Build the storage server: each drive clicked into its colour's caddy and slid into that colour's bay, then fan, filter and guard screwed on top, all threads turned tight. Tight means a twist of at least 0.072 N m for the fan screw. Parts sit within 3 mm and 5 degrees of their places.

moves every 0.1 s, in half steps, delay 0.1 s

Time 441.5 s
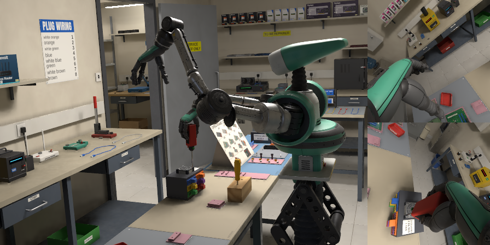C510 R501615802501600501416502446035t516521624i522571625m505572625r488563622l472567609e601583817 L466534669500600500592500461096t515512623i521394624m504394625r487393622l472396602e519553622

Rr501501500
R501512504
R501510504500502498500
R501508502r501499500
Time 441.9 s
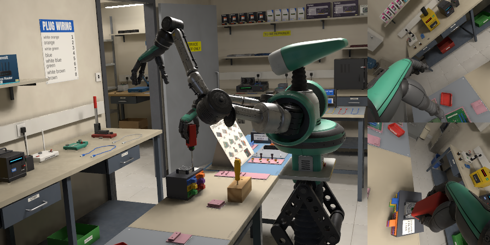C510 R501615802501600501416502446035t516521624i522571625m505572625r488564622l472567609e601583817 L466534669500600500592500461096t515512623i521394624m504394625r487393622l472396602e519553622

R501508502500502498500
R501508502500502498500
R501506502500504498500r501502500
hold
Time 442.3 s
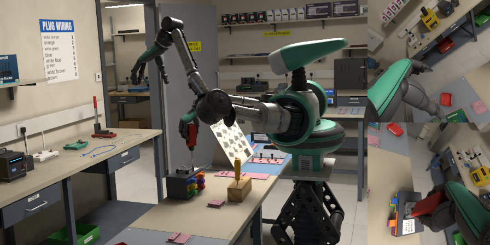C510 R501615802501600501415502447035t516521624i522571625m505572625r488563622l472567609e601583817 L466534669500600500592500461096t515512623i521394624m504394625r487393622l472396602e519553622

hold
R501506502502502499500r501497499
R501506502502504499500
hold
